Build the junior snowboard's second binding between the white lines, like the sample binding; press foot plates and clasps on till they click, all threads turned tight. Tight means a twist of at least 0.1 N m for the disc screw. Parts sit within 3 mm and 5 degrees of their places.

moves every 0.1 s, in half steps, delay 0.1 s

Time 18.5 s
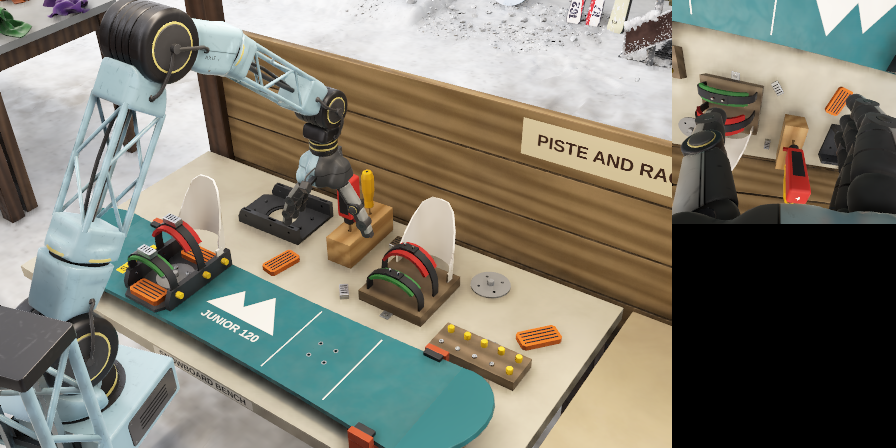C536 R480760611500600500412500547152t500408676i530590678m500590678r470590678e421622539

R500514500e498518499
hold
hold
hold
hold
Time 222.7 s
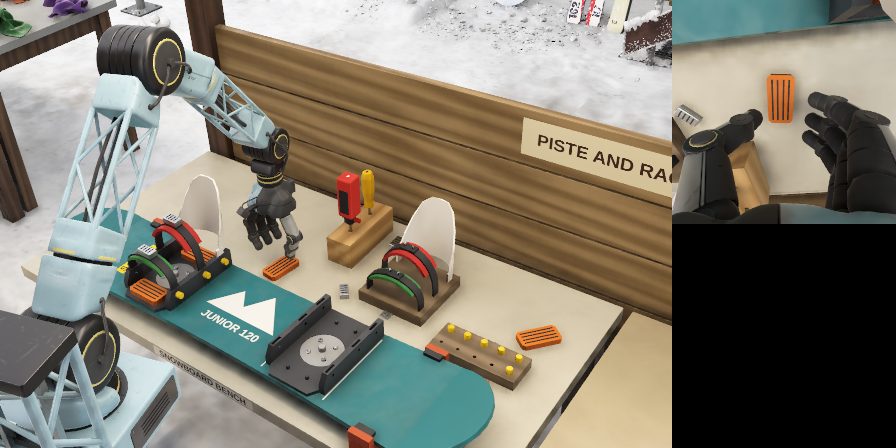C536 R447794638500600500431500572058t500458676i530539678m500540678r470540678e408642568

R499506492
hold
hold
R500502500
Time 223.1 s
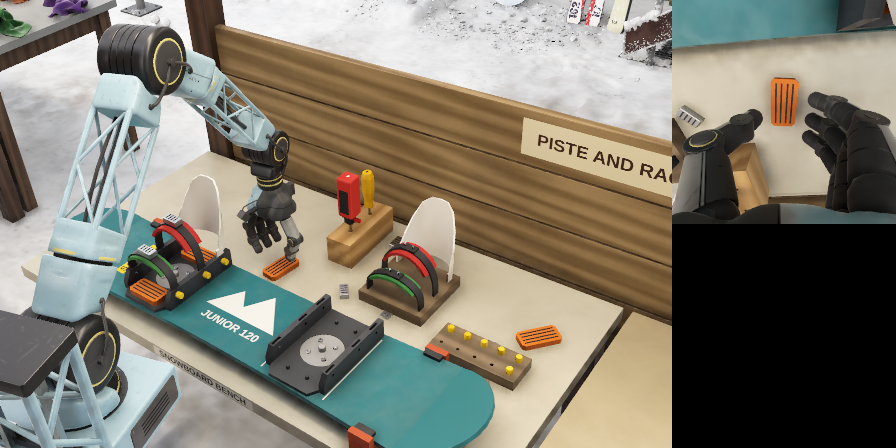C536 R447795636500600500430500571058t500458676i530539678m500540678r470540678e409642567

hold
hold
R500506500
R500516500
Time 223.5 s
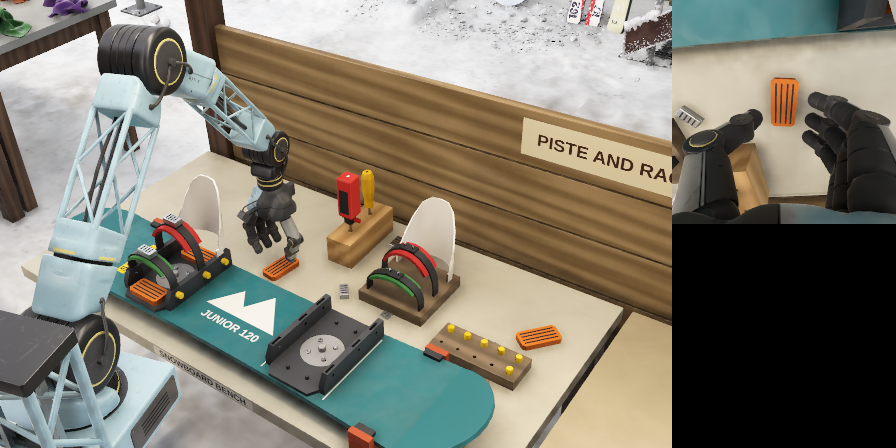C536 R447795636500600500430500571058t500458676i530539678m500540678r470540678e409642567

R499532502
R499540502500498500500
R500542500
R501538498
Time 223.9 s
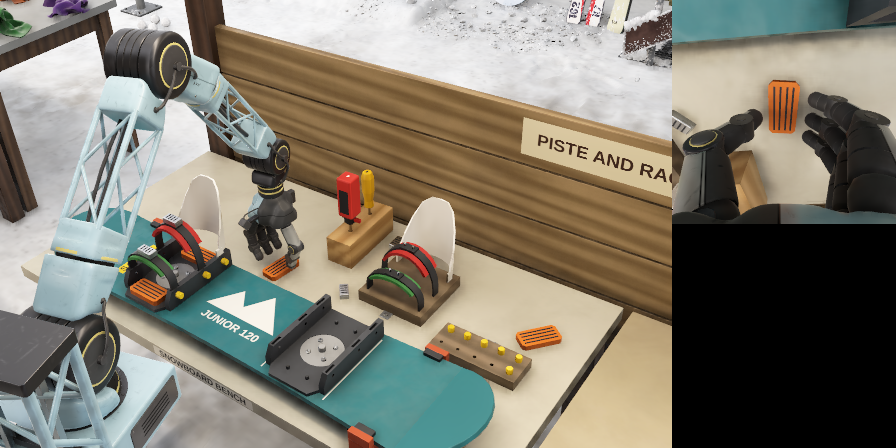C536 R447800637500600500429500571058t500458676i530539678m500540678r470540678e410645570

R500530500
R500522500e500514513
R500516500e498510509
R501510498e501508506
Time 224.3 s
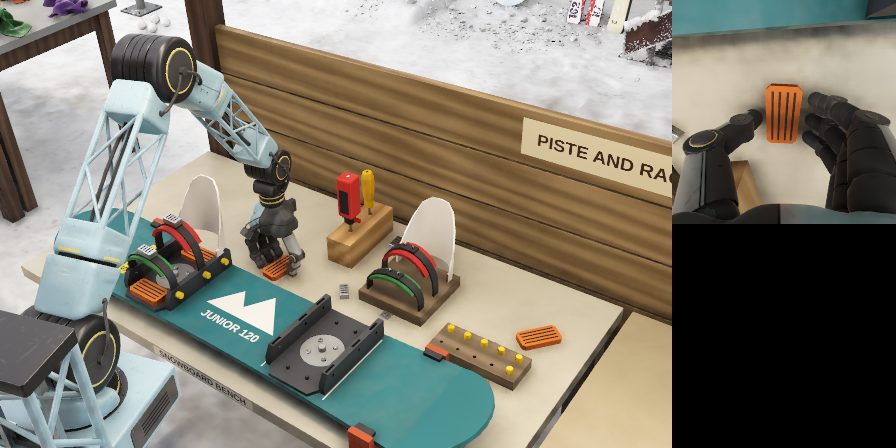C536 R447807637500600500429500570058t500458676i530539678m500539678r470539678e412649573

R501510498e501508506
Rt500502500i500498500m500498500r500498500e498506506
Rt500505500i500495500m500495500r500495500
hold
Ri500495500
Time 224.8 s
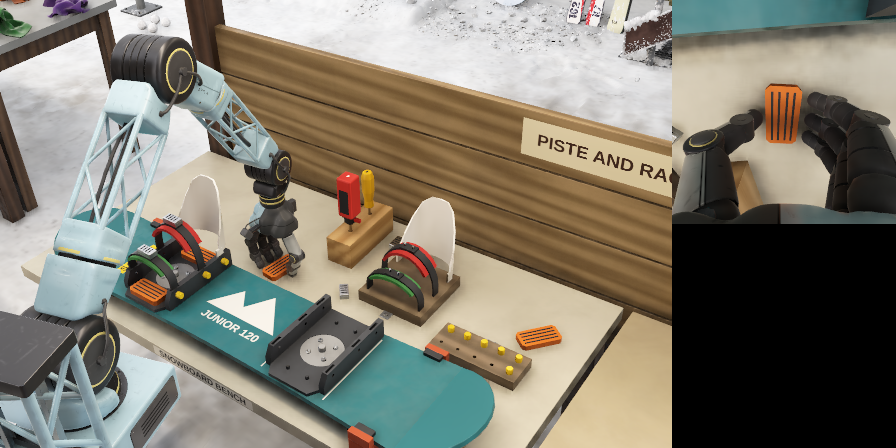C536 R447807637500600501429499570056t500459676i530538678m500538678r470538678e412649573

Rt500505500i500495500m500495500r500495500
Rt500505500i500495500m500495500r500495500
Rt500505500i500495500
Rt500505500i500495500m500495500r500495500
Rt500505500i500495500m500495500r500495500
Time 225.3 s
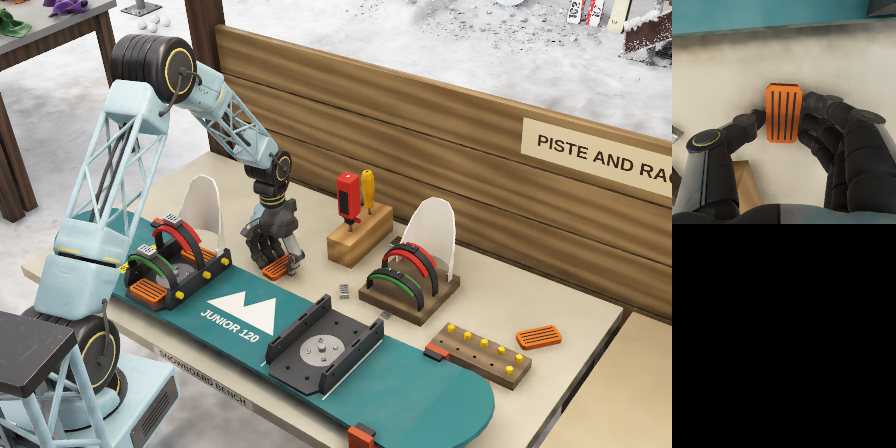C536 R447807637500600501429500570048t500463676i530533678m500534678r470533678e412649573

Rt500505500i500495500
Rt500501500i500495500m500495500r500501500
Ri500501500m500495500r500501500
Rt500504499i500499500m500499500r500499500
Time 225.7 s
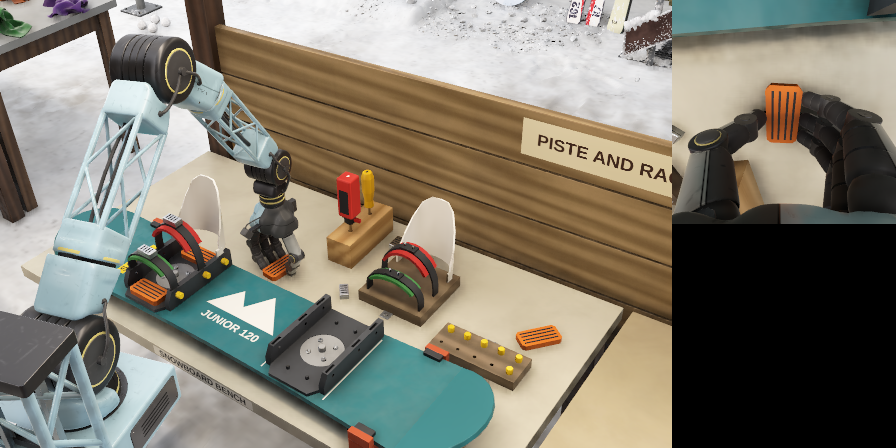C536 R447807637500600500429500570044t500464676i530530678m500531678r470531678e411649573

Rt500508498i500497499m500498499r500496499
Rt500513497i500495499m500495499r500494499
Rt500513497i500494499r500493499
Rm500494499
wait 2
R500506497
R500498497
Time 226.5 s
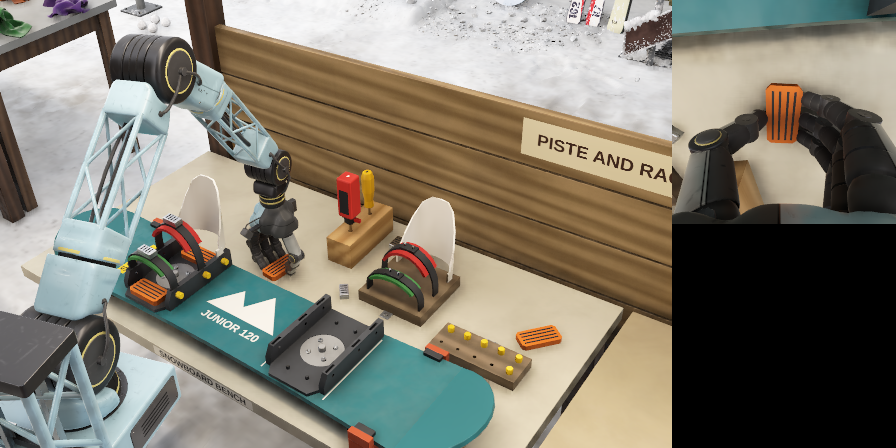C536 R447807637500600501429500570042t500465676i530530678m500530678r470530678e412649573

R502480494499502502500
R506458489499506502500
R512430479500512500500
R519414466498520499500
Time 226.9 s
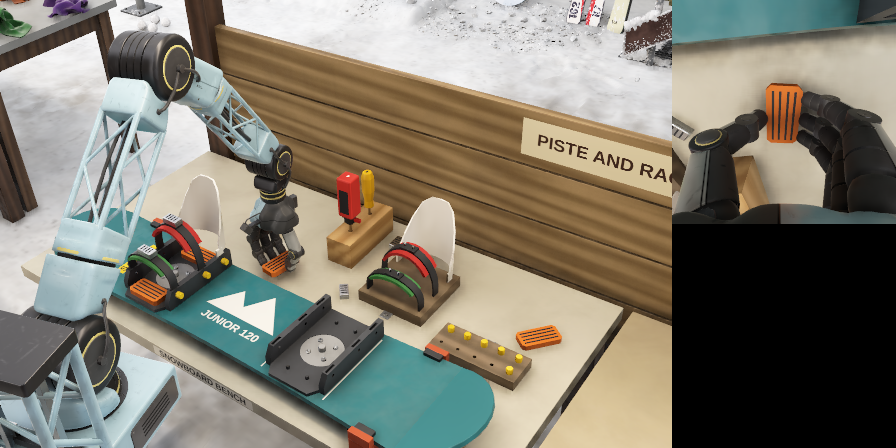C536 R448802635499600500431499572041t500466676i530530678m500530678r470530678e411646571

R529408446498532499500
R541414428500542500500
R553426409500552500500
R560440397500560500500e487454442
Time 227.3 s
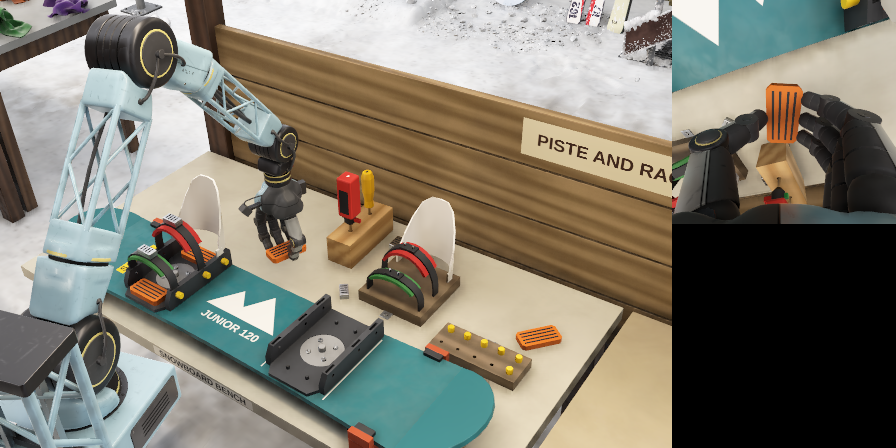C536 R455784624500600501450499587041t500466676i530530678m500530678r470530678e408634559

R563452389497564500500
R564458388497566500500
R567464385498568499500
R567472385498568499500
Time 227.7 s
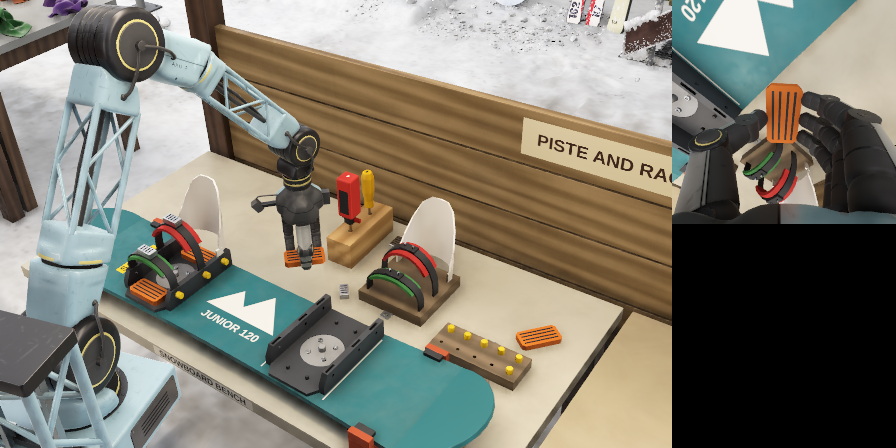C536 R468774601500600501494499600041t500466676i530530678m500530678r470530678e406626547

R564486385498566499500
R563502389498564499500
R558528399497558500500
R549548414499550502500
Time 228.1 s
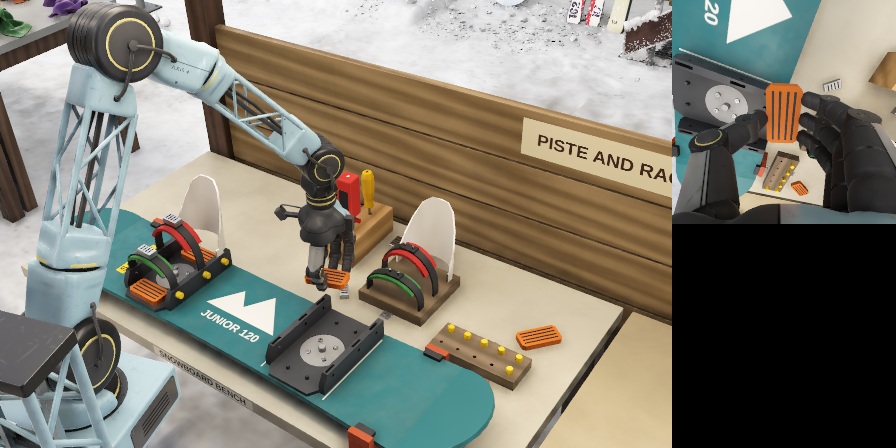C536 R481772578501600501540499592041t500466676i530530678m500530678r470530678e408622539

R536560437498538499500
R523558457498526499500
R510548477498512499500
R505534491500504500500e517516518
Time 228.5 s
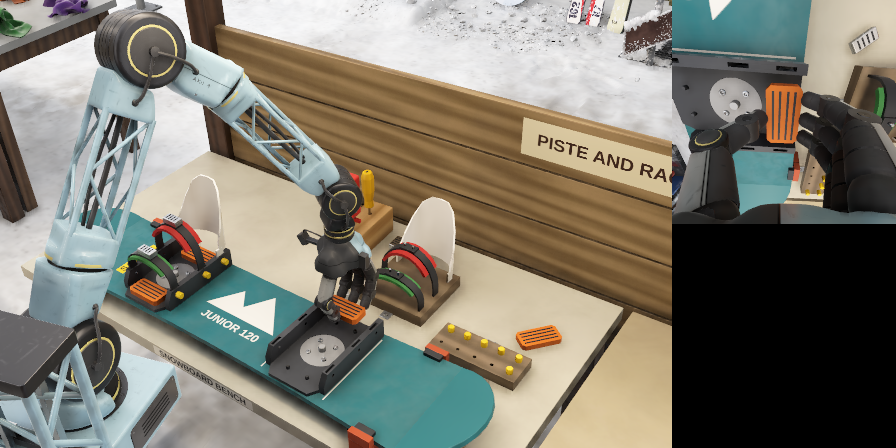C536 R488784566500600500561500579041t500466676i530530678m500530678r470530678e416626541

R501516498
R500506500
hold
hold
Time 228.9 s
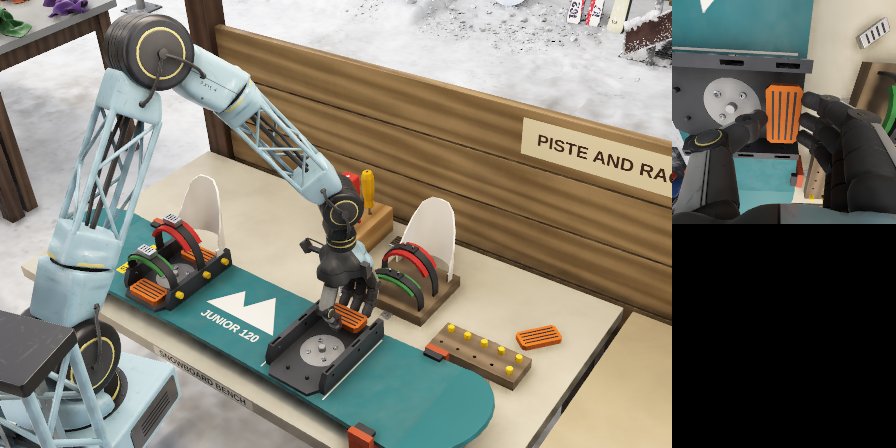C536 R488787566500600500561500579041t500466676i530530678m500530678r470530678e419628544

hold
R500504500
R500510497
R501516496
R501518496503500500500
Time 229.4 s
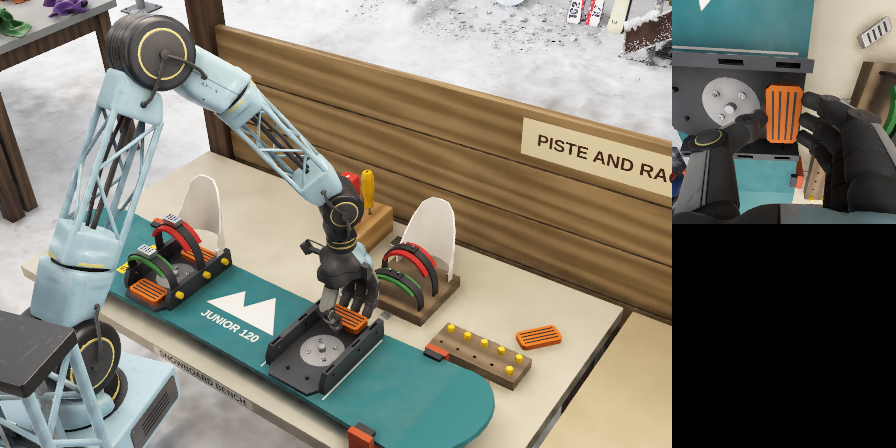C536 R488788565500600500561500579041t500466676i530530678m500530678r470530678e419629544

R500518497
R501516498
R500512500
R500508500
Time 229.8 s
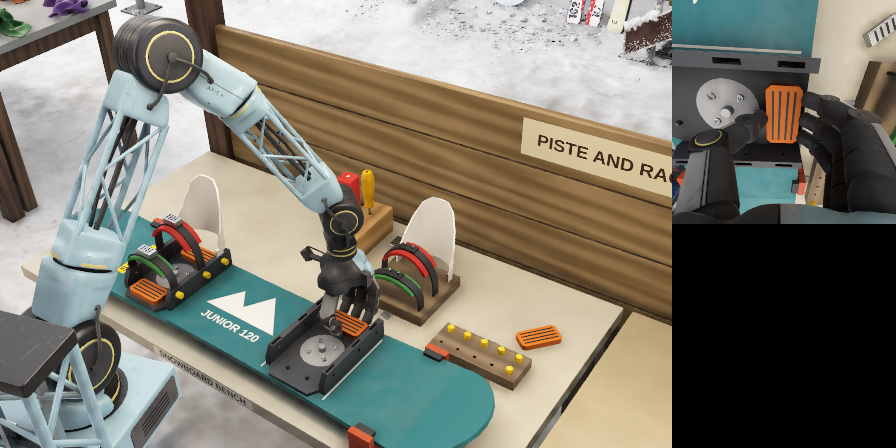C536 R488792565500600501561499579041t500466676i530530678m500530678r470530678e422630545

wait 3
Rt500506499i500497499m500497499r500497499
Rt500499500i500499500m500499500r500499500
Ri500501500m500501500r500501500
R500506500i500501500m500501500
Rt500499500i500502500m500502500r500502500
Ri500502500m500502500r500502500
Rt500495500i500505500m500505500r500507500
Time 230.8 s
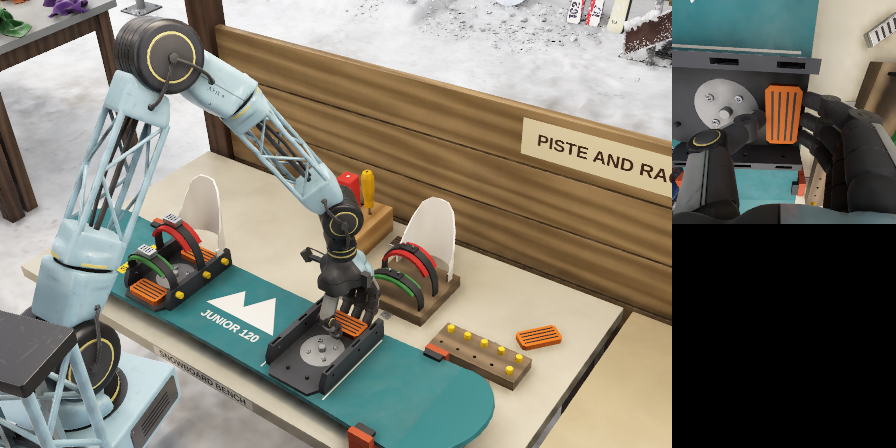C536 R488792565500600501561499579044t500464676i530531678m500531678r470531678e422630545

Rt500494500i500506500m500505500r500508500
Rt500493501r500505500
Rt500493501
R498502499t500493501m500501500
